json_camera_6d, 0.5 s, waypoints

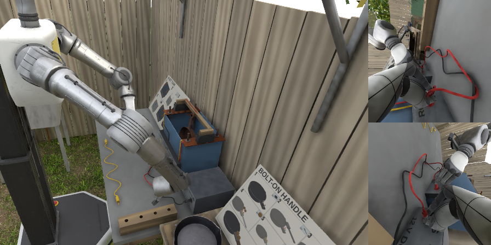R -11 304 1146, 58 52 62, -37 -52 77, 0, tips 17 40 134, 18 61 136, 7 49 68, -11 46 60. L -93 232 1255, 59 52 62, -36 -51 78, 0, tips 17 -41 134, 18 -60 136, 7 -47 76, -11 -44 67. Base. Camera 918, 9 -85 -52
{"right": {"position": [-0.011, 0.304, 1.146], "rotation": [-0.723, 0.682, 0.112, -0.368, -0.517, 0.773], "gripper": 0.000, "thumb": [0.017, 0.040, 0.134], "index": [0.018, 0.061, 0.136], "middle": [0.007, 0.049, 0.068], "ring": [-0.011, 0.046, 0.060]}, "left": {"position": [-0.093, 0.232, 1.255], "rotation": [-0.721, 0.683, 0.117, -0.361, -0.514, 0.778], "gripper": 0.000, "thumb": [0.017, -0.041, 0.134], "index": [0.018, -0.060, 0.136], "middle": [0.007, -0.047, 0.076], "ring": [-0.011, -0.044, 0.067]}, "base": [0.000, 0.000, 0.000]}

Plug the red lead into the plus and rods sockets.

{"right": {"position": [-0.003, 0.305, 1.151], "rotation": [-0.721, 0.683, 0.121, -0.359, -0.517, 0.777], "gripper": 0.000, "thumb": [0.018, 0.049, 0.131], "index": [0.019, 0.052, 0.133], "middle": [0.007, 0.049, 0.068], "ring": [-0.011, 0.046, 0.060]}, "left": {"position": [-0.081, 0.230, 1.260], "rotation": [-0.715, 0.689, 0.115, -0.371, -0.514, 0.773], "gripper": 0.000, "thumb": [0.017, -0.043, 0.133], "index": [0.018, -0.057, 0.135], "middle": [0.007, -0.047, 0.076], "ring": [-0.011, -0.043, 0.069]}, "base": [0.000, 0.000, 0.000]}
